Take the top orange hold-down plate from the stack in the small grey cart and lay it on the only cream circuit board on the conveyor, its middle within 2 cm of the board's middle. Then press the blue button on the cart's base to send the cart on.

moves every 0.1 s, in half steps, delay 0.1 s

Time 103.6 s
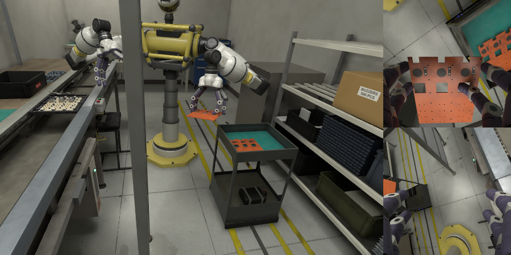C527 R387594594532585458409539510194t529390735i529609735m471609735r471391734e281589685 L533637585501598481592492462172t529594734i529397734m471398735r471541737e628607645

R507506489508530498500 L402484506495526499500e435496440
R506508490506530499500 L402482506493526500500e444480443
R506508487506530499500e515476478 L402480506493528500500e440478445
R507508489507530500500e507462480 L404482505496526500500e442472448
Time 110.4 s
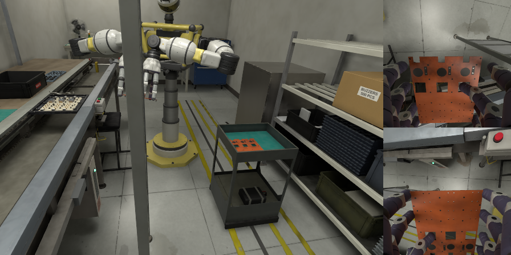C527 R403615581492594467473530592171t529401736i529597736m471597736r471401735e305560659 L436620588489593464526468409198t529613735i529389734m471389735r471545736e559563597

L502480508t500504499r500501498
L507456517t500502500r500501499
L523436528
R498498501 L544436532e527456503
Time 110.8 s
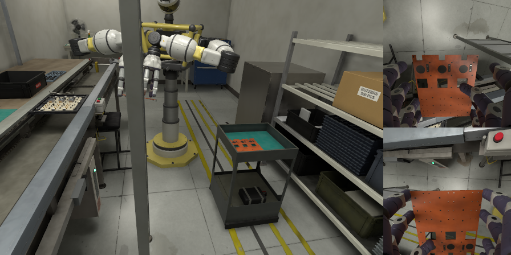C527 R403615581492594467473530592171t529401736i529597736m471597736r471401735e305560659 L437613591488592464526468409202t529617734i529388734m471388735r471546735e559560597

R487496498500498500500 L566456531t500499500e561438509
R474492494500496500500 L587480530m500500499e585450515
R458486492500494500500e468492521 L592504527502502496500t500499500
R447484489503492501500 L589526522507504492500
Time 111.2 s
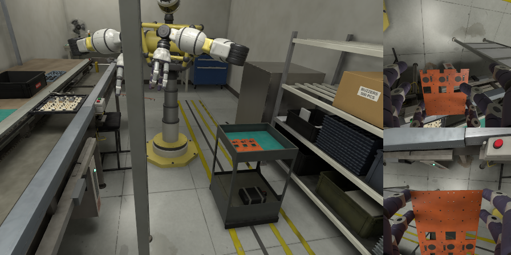C527 R399614581492594467471530591171t529401736i529597736m471597736r471401735e303559660 L452605599488592463526467409202t529616734i529388734m471389735r471546735e572550599

R441478486501490502500 L573550513508506486500
R443484489503486501500 L558580508510510481500
R443482489501484502500 L545592502510510478500
R441480490502482503500 L540592502509510479500
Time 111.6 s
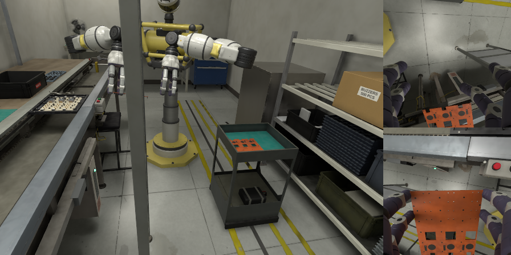C527 R386611578494594467462528588171t529401736i529597736m471597736r471401735e295557666 L467618601494594467517469406201t529615734i529388734m471388734r471546735e586554603

R445480493502482503500 L540592505507512480500
R445482493501482502500 L542592505506512483500
R445484493499482503500 L542590505504512484500
R446484494500482504500 L543586510504512484500
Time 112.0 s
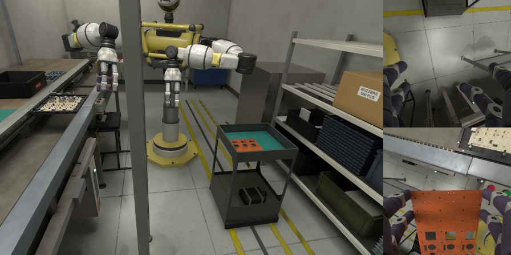C527 R374607576497594467448526581171t529401736i529597736m471597736r471401735e287555672 L477639603505596473503473404201t529615734i529388734m471388734r471546735e588562604

R446486494500482504500 L543588510502512483500
R446488494500482504500 L543590510500512484500
R447488496500482504500 L545588513501514486500
R449488495501484506500 L545584513501514486500
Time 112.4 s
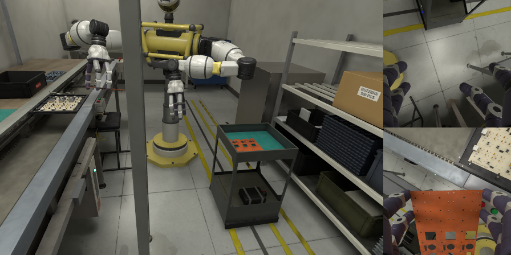C527 R362604575498594467435524572171t529401736i529597736m471597736r471401735e280554679 L487658605514595473490474404201t529615734i529388734m471388734r471546735e591570606

R449490495501484506500 L546584515498514485500
R450492497502482508500 L547584517498514485500
R451492499501482509500 L548584519499514487500e505530509
R454494497501484509500 L549584518497514488500e505528509
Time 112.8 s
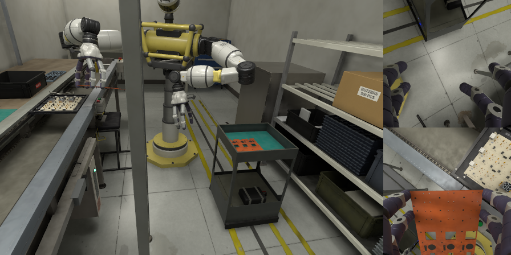C527 R351602574498595468424520562171t529401736i529597736m471597736r471401735e275553684 L497677608522593471476476406201t529615734i529388734m471388734r471546735e593578608

R452496498502484508500 L549582520496514486500
R454494497502484508500 L549578520495514487500
R455496498502484508500 L551582524496516486500
R455500498503482510500 L552584525496516486500
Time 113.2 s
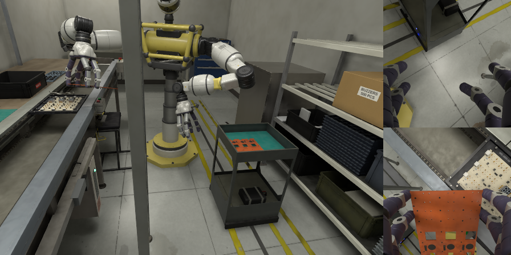C527 R341601573497595469415514551171t529401736i529597736m471597736r471401735e272552688 L509696612528589465463477410201t529615734i529388734m471388734r471546735e594585610

R457502497503482510500 L551580524495516487500
R457504497505484509500 L553580524496516489500
R460506498506484506500 L553580524496516489500e510544522
R461506497506484506500 L552576525495516487500e510550524
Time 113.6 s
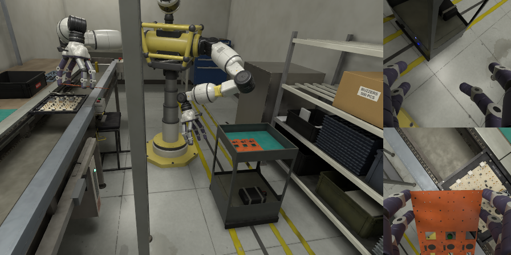C527 R331602573495596471408507538171t529401736i529597736m471597736r471401735e270551690 L520714617532585458449478417201t529615734i529388734m471388734r471546735e594594614

R462508499507484508500 L553576527493516488500e503546521
R464510498508484507500 L554578529493518488500
R466512497509484504500 L554578529495518487500
R464514498509484504500 L555578531495518487500e504554530
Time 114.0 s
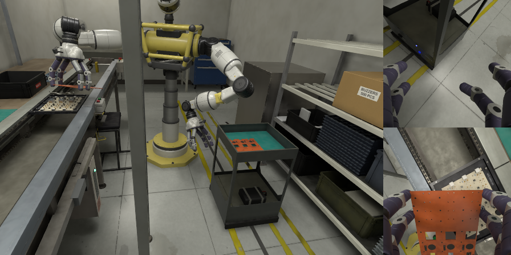C527 R323604572495597476403501525171t529401736i529597736m471597736r471401735e269551691 L532731623534579449436479426201t529615734i529388734m471388734r471546735e594604618

R467514498509484504500e502494499 L555576531493518488500e532570555
R469516499509484504500 L559578533493518488500e552580578
R471516498509484504500 L560578532490520487500e557578590
R472518500509484504500 L557576530490522487500e556568592
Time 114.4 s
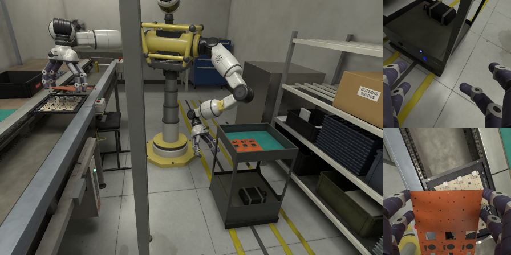C527 R315608572496598482401498511171t529401736i529597736m471597736r471401735e269550691 L545748629535572440425484436201t529615734i529388734m471388734r471546735e599620629

R470520501510484501500 L560578532490522487500e554562593
R472520500510484501500 L560576532490522490500e544552583
R470526501508484502500 L563578533491524489500e536544578
R473526502508484502500 L559576530491524489500e531540577
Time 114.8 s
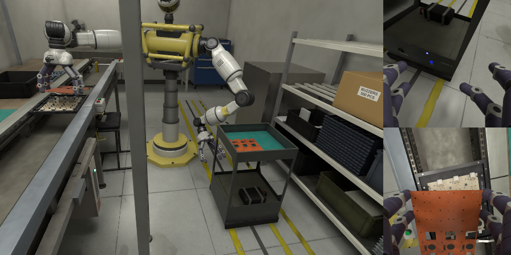C527 R309613572497599488400497497171t529401736i529597736m471597736r471401735e270551690 L557765635533563429414489450201t529615734i529388734m471388734r471546735e608634649

R471530503508482502500 L562576531491524489500e518538566
R470534501508482502500 L558574531492524491500e510532557
R471532503507486500500 L549560525495518491500e513526555
R480520502504492500500 L536542518499512494500e510516538
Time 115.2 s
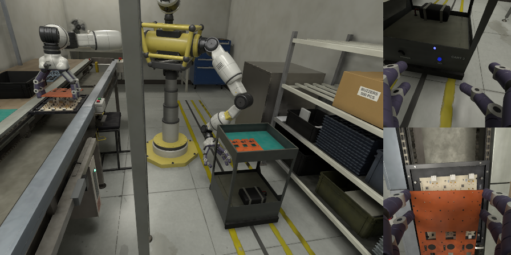C527 R302620573498600494402497482171t529401736i529597736m471597736r471401735e270553690 L570781642525554420406495467201t529615734i529388734m471388734r471546735e610644664

R491510501 L518520508501506497500e508504514
R497504499501500502500 L505506501e504496500
hold
hold
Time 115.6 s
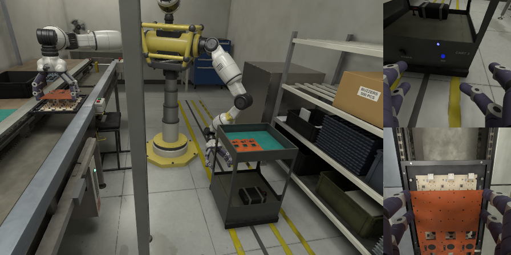C527 R301622573498600495402498479171t529401736i529597736m471597736r471401735e270554690 L573785643522552418404496471201t529615734i529388734m471388734r471546735e611647670

R498512492503500501500
R497524483506500499500
R497532479508500498500
R498530480
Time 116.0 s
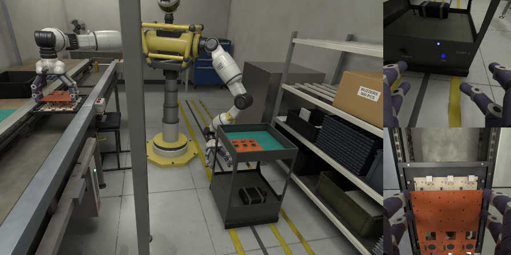C527 R300626571500600498402499479171t529401736i529597736m471597736r471401735e272555687 L573785643523553419404496471201t529615734i529388734m471388734r471546735e612647669

R498526489502500499500
R501524497
R500520500
R500514500
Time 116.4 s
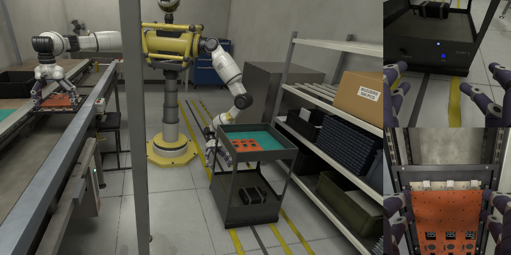C527 R300632569501600500402501479171t529401736i529597736m471597736r471401735e275558684 L573785643523553419404496471201t529615734i529388734m471388734r471546735e612647669

R498506501
hold
hold
hold
R503504501t500508502i500483502m500482502r500521503 L503502501
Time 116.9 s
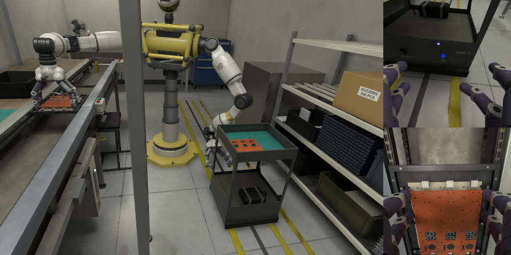C527 R300633569500600500402500480171t529401736i529597736m471597736r471401735e275559684 L573785643523553419404496471201t529615734i529388734m471388734r471546735e612647669

R503506501t500503500i500494501m500494501r500507501 L503506501500502500500
Rt500499500i500501500m500501500r500499500 L505508501499504498500
Rt500497500i500503500m500503500r500497500 L507508505
R500502500t500496500i500504500m500504500r500496500 L508510507499502498500
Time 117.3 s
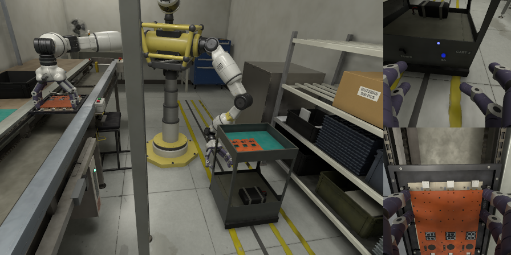C527 R300633569500600500402500480173t529400736i529598736m471598735r471400734e275559684 L574786643522553418404497472201t529615734i529388734m471388734r471546735e611647670

R500500500i500504500 L507510505499502498500
R500486500t500498500 L506510503499504498500
R500468500i500504500 L506508503
R503438505497500499500 L508508502501502497500
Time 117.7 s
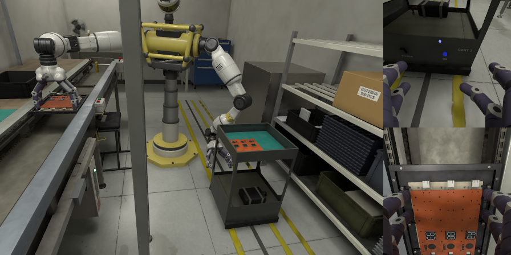C527 R300633569500600500402500479180t529396736i529601736m471602735r471396734e275558684 L575788644521552417403498474201t529615734i529388734m471388734r471546735e610648671

R505420513492500502500m500501500 L508510502501502497500
R511416531485500506500t500500499i500501499m500502499r500499500 L508510502499502498500
R518424547479500508500m500503499 L509510504499502498500
R520434558474500508500i500501499 L507508505499504498500
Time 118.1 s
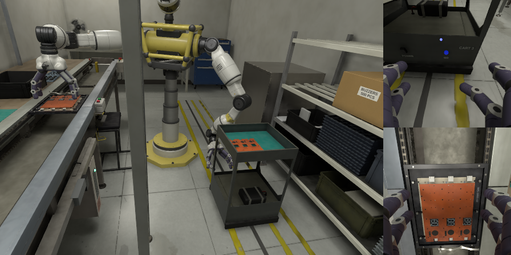C527 R302617572497600493402496480183t529395736i529604736m471602735r471396734e270552690 L577790645520551416403499476201t529615734i529388734m471388734r471546735e610650672

R521440560474498508500 L507508505
R517452550480498505500 L506508503500502500500
R514466536488498503500 L504506502
R506486518496500500500
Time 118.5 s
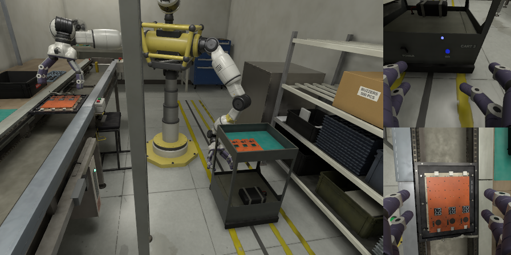C527 R305603583489596473403484482184t529395735i529605735m471604735r471395734e259550707 L579792645519550415402500478201t529615734i529388734m471388734r471546735e609651674

R502496503501500497500
L500500500
hold
Lt500499501i500501501m500501501
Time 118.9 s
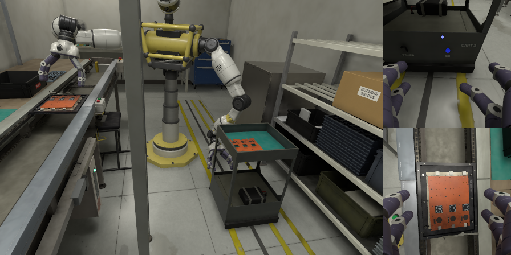C527 R306601586489595470403484482184t529395735i529605735m471604735r471395734e258549710 L579792646519550415402500478201t529615734i529388734m471388734r471546735e609651674

Lt500473510i500510505m500510505r500495504
Lt500422516i500542514m500545514r500491510
Lt500381503i500578514m500567515r500484513
Lt500362468i500575509m500576508r500470507
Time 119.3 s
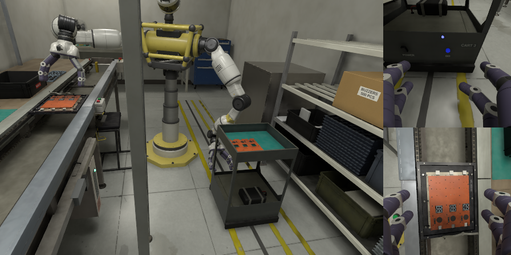C527 R306601586490595471403484482184t529395735i529605735m471604735r471395734e258549709 L579792646519550415402500478152t529580747i529402741m471403741r471543740e609651674

Lt500404463i500548502m500560500r500478503
Lt500454474i500518500m500532498r500488500
Lt500476484m500504500r500494500
Lt497485488i500534494m500501496r500492495
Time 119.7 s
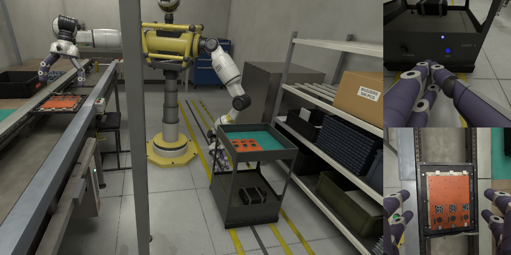C527 R306601586490595471403484482184t529395735i529605735m471604735r471395734e258549709 L579792646519550415402500478000t529464731i529447752m471482749r471519749e609651674

Lt486504497i500548474m500507477r500488477
Lt477520500i500540445m500507446r500495448
Lt477531503i500531431m500498438r500508436
Lt485529503i500518439m500496450r500510451
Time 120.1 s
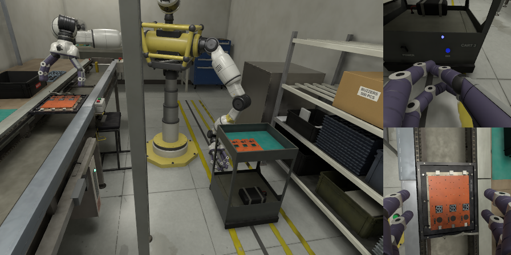C527 R306601586490595471403484482184t529395735i529605735m471604735r471395734e258549709 L579792646519550415402500478000t516473730i529462737m471487725r471508724e609651674

Lt495512500i500496471m500495480
Lt496505500i500493492m500495491r500505493
Li500498497m500498496
L501500495t499501501
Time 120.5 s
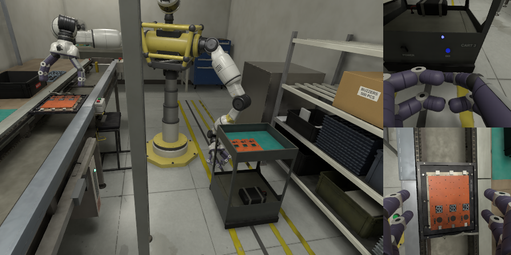C527 R306601586490595471403484482184t529395735i529605735m471604735r471395734e258549709 L579792646519550415402500478000t501500733i529482676m471483677r471517675e609651674

L507504464t500501501r500500499
L513506427t500500501
L517508409t500499500i500501499
L518506411
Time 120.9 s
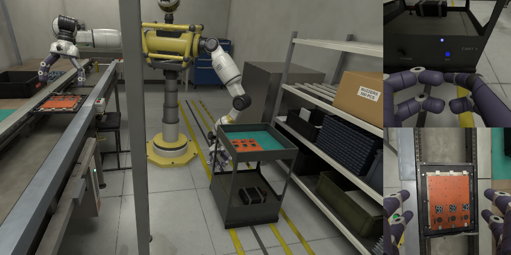C527 R306601585490595471403484482184t529395735i529605735m471604735r471395734e258549709 L580793638519549415402500478000t500502735i529481674m471482674r471518673e609649671

L513504435t500498500i500501499e502482471
L508502463
L504500486
hold
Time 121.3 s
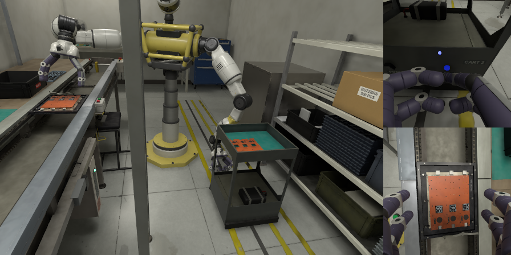C527 R306601585490595471403484482184t529395735i529605735m471604735r471395734e258549709 L583794623519550415402500478000t500500735i529482673m471482674r471518673e610646666

hold
hold
hold
L499500498
L500500496
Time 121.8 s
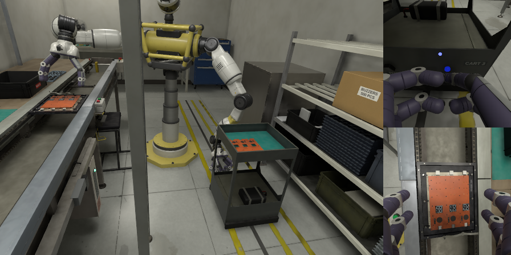C527 R306601585490595471403484482184t529395735i529605735m471604735r471395734e258549709 L584794623519550415402500478000t500500735i529482673m471482674r471518673e610646666

L502500492
L501500490
L501500490
L501500490
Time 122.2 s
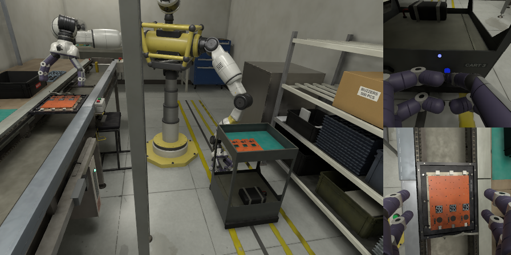C527 R306601585490595471403484482184t529395735i529605735m471604735r471395734e258549709 L584794621519550415402500478000t500500735i529482673m471482674r471518673e610645665

L503500489
L503498489
L503498489
L503498489t501501500
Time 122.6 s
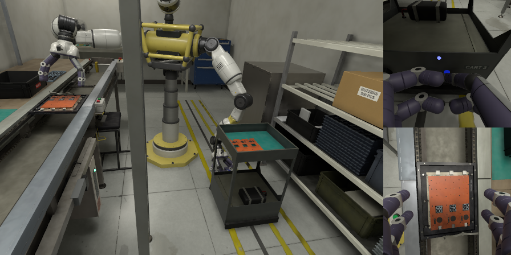C527 R306601585490595471403484482184t529395735i529605735m471604735r471395734e258549709 L584794620519550416402500478000t499500734i529482673m471482674r471518673e610645665

L504498486
L506496483499500498500t501501501
L501498502500500500500
Lt501502502
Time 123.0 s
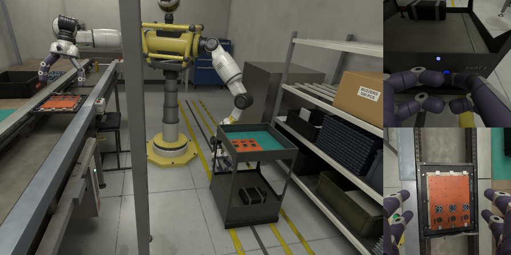C527 R306601585490595471403484482184t529395735i529605735m471604735r471395734e258549709 L584795619518551416402500479000t500499734i529482673m471482674r471518673e610644664

hold
hold
hold
L501500497
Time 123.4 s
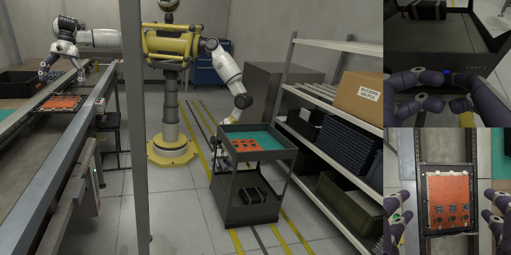C527 R306601586490595471403484482184t529395735i529605735m471604735r471395734e258549709 L584794619518551416402500478000t500500735i529482673m471482674r471518673e611644664

L497494506499500498500
L480478542503502498500t502502501
L457456573509502499500
L428434583513504499500t500499500
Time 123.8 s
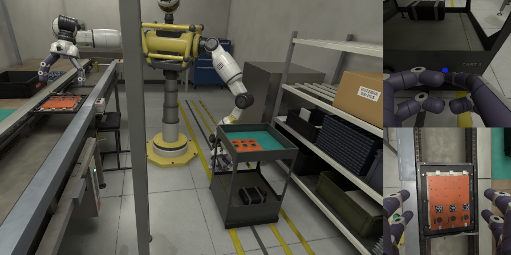C527 R306601585490595471403484482184t529395735i529605735m471604735r471395734e258550709 L581791626518553417402501479000t501501736i529482673m471482674r471518673e612644664

L403420572514504501500t499499499e515472478
L389408555516504500500e504472467
L382406540518506499500e499474466
L376400530521506500500e491476461
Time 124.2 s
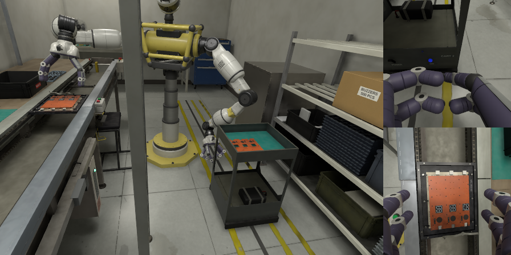C527 R306601586490595471403484482184t529395735i529605735m471604735r471395734e258549709 L559773640515564425402503483000t501500735i529482673m471482674r471518673e617636660

L378400517521506500500e484478456
L374398506522506501500e475480452
L374398499522506501500
L378398490522506499500
